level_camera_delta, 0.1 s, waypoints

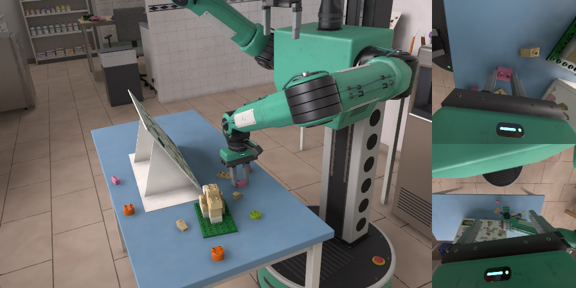R 179 177 1102, 0 100 0, 56 0 -83, 110. L 39 624 1023, 1 100 1, -91 1 -42, 31. Base. Camera 645, -3 43 90, 100 6 0

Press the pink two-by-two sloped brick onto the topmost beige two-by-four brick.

R500500499 L500500500500500500469 B500499500
